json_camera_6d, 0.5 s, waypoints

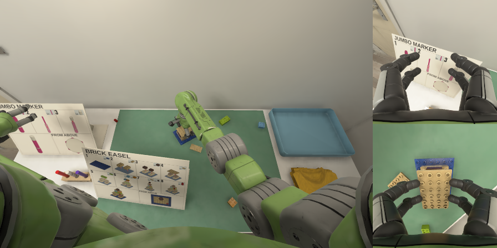R -6 31 923, -2 51 86, -51 -74 44, 53, tips 18 -34 135, 18 34 135, -18 35 134, -18 -34 135. L -619 -35 615, -28 -38 88, 94 -29 17, 62, tips 18 39 147, 18 -39 147, -18 -39 147, -18 39 147. Base. Head 0 60. Camera 873, 0 -50 -87
{"right": {"position": [-0.006, 0.031, 0.923], "rotation": [-0.863, 0.425, -0.275, -0.505, -0.745, 0.435], "gripper": 0.053, "thumb": [0.018, -0.034, 0.135], "index": [0.018, 0.034, 0.135], "middle": [-0.018, 0.035, 0.134], "ring": [-0.018, -0.034, 0.135]}, "left": {"position": [-0.619, -0.035, 0.615], "rotation": [-0.191, -0.877, -0.441, 0.941, -0.292, 0.172], "gripper": 0.062, "thumb": [0.018, 0.039, 0.147], "index": [0.018, -0.039, 0.147], "middle": [-0.018, -0.039, 0.147], "ring": [-0.018, 0.039, 0.147]}, "base": [0.000, 0.000, 0.000], "head": [0.001, 1.047]}

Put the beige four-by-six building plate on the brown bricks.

{"right": {"position": [-0.005, 0.036, 0.930], "rotation": [-0.863, 0.425, -0.274, -0.505, -0.746, 0.434], "gripper": 0.038, "thumb": [0.018, -0.015, 0.127], "index": [0.018, 0.006, 0.123], "middle": [-0.018, 0.007, 0.123], "ring": [-0.018, -0.006, 0.123]}, "left": {"position": [-0.619, -0.035, 0.615], "rotation": [-0.191, -0.877, -0.440, 0.941, -0.291, 0.173], "gripper": 0.062, "thumb": [0.018, 0.040, 0.147], "index": [0.018, -0.039, 0.147], "middle": [-0.018, -0.039, 0.147], "ring": [-0.018, 0.039, 0.147]}, "base": [0.000, 0.000, 0.000], "head": [0.002, 1.047]}
